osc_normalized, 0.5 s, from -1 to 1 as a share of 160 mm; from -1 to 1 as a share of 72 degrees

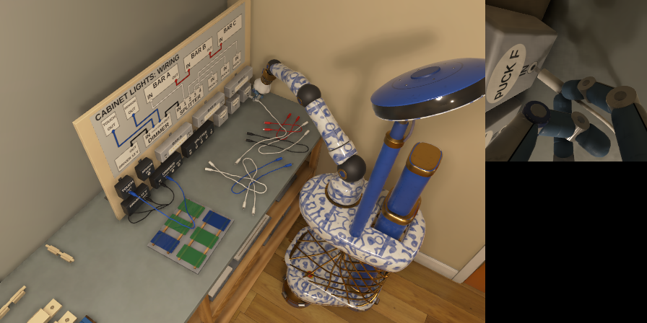R 699 -284 50, 41 1 -91, -91 0 -41, 12, tips 0 28 100, 7 0 142, -7 0 142. Base. Camera -131 1059 1360, 37 -54 -76, -83 -56 0

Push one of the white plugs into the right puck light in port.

[0.056, -0.001, -0.003, 0.000, 0.000, 0.000, 0.85, 0.000, 0.000, 0.000, 0.000, 0.000, 0.000, 0.000, 0.000, 0.000, 0.000, 0.000, 0.000]
